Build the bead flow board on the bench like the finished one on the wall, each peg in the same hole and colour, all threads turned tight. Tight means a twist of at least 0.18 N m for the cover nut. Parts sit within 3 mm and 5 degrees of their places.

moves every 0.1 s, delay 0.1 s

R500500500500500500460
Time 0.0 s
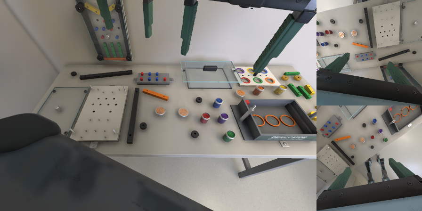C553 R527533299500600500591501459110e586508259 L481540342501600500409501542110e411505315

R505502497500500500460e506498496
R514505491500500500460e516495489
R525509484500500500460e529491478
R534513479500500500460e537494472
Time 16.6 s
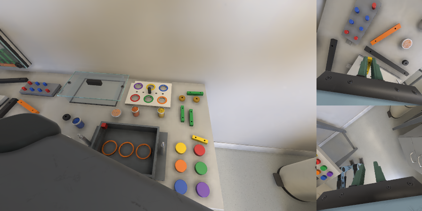C553 R607565246500600501591501459026e633534177 L345588334501600500526500404011e354546259

L472521506500491501500
L486523503500495501500
L496519502501498501500
L500511501
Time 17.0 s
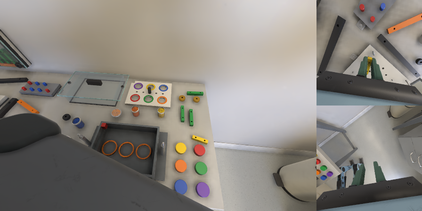C553 R607565246500600501591501459026e633534177 L332595336501600499539499408011e355545264

hold
hold
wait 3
L499500500
L498501499
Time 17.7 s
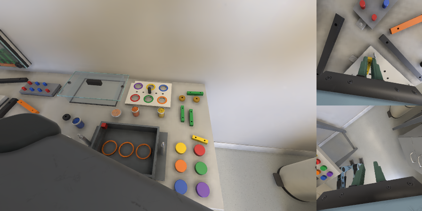C553 R607565246500600501591501459026e633534177 L332598336500600500539500408011e355545263

L499503499
L499504499
L500505500
L500505500
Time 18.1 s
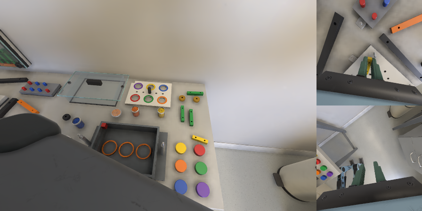C553 R607565246500600501591501459026e633534177 L331599336500600500539500408011e355545263

L500505500
L500505500
L500506500e500503501
L500505500e500503501
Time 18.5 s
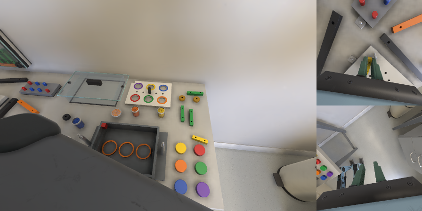C553 R607565246500600501591501459026e633534177 L331601336500600500539500408011e355545263

Le500503501
hold
hold
hold
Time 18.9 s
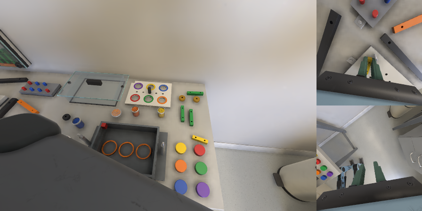C553 R607565246500600501591501459026e633534177 L331602336500600500539500408011e355546263

L500500500500500500510
L500500500500500500508
hold
hold
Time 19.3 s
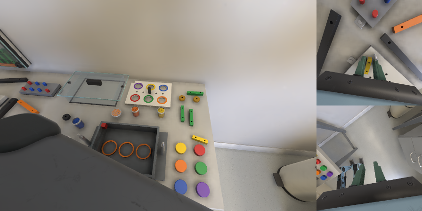C553 R607565246500600501591501459026e633534177 L331602336500600500539500408021e355546263

L500499500
L500489500
L502478501
L512470501500501500500
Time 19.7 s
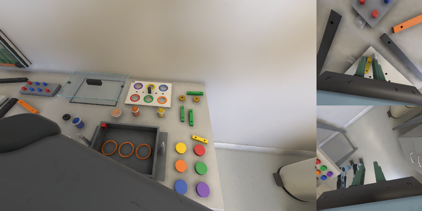C553 R607565246500600501591501459026e633534177 L331601336500600500539500408019e355546263

L525468502500502500500
L540477502500502500500
L551489502500503500500e500505496
L556496502500503500500
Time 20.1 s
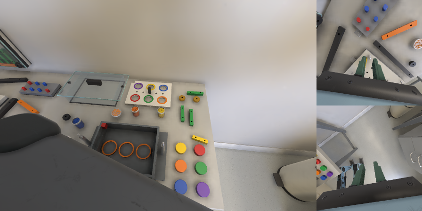C553 R607565246500600501591501459026e633534177 L341589337500600501537501407019e355544262

L558499503500503499500
L558501503500503499500
L558501503500503499500
L558501503500504499500e504498516
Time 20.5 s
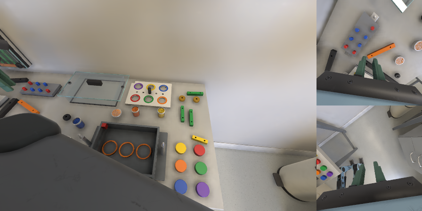C553 R607565246500600501591501459026e633535177 L366588338500600501533501406019e355545262

L558500503499504499500e505498519
L558500503500504500500e507496523
L558500503500504500500
L557500503500504499500
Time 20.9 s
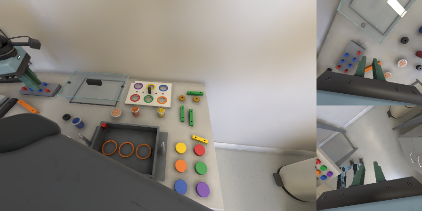C553 R607565246500600501591501459026e633534177 L390588338499600501528501404019e357543270

L557500503500503499500
L557500502500504499500
L557500502500504500500
L557500503500504500500
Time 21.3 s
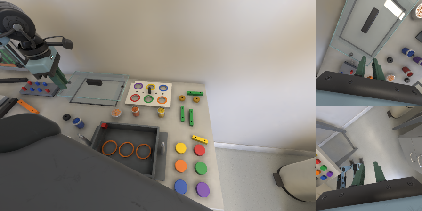C553 R607565246500600501591501459026e633534177 L415588339500600501522501402019e363539283

L558500503500504499500
Re499500500 L557500503500504499500e530488537
L557500503500504499500e534488536
L557499503500504500500e538488535
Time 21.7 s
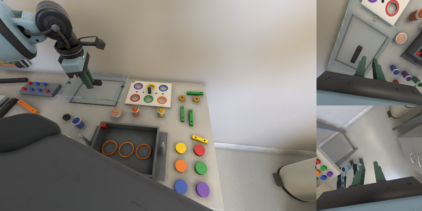C553 R607565246500600501591501459026e633534177 L440588340500600501516501401019e375535299

L557500502500504500500e540492533
L557500503500504500500e544493531
L557500503500504499500e545493527
L557500503500504499500e548493524
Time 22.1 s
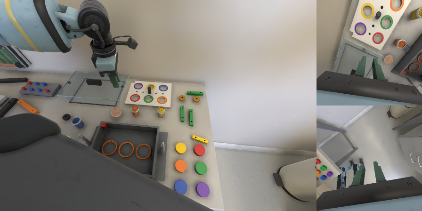C553 R607565246500600501591501459026e633535177 L464587341500600501510501401019e393531314

L557500502501504500500
L557500502501503500500
L557500503500503499500
L557500503500504499500
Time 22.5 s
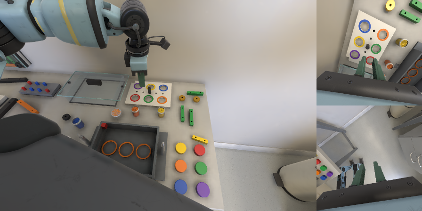C553 R607565246500600501591501459026e633535177 L489587342500600501505501400019e414529323

L557500503500504500500e554497506
L557500503501503500500
L557500503501503500500
L556501502500503500500
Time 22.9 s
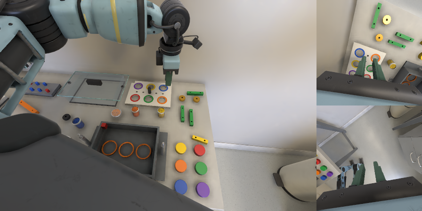C553 R607565246500600501591500459026e633535177 L513587343500600500500500400019e439528326

L554502503500503499500
L547508503501503499500
L536516502
L520520501
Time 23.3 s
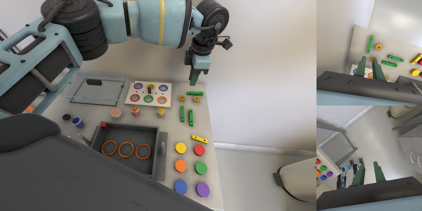C553 R607565246500600501591500459026e633535177 L536589344500600500496500400019e462531322

L507518501
L500511501
hold
hold
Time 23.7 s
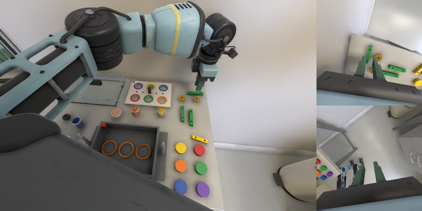C553 R607565246500600501591501459026e633535177 L541596344500600501495501400019e469536320

L500500500500501500500
hold
hold
L499508501
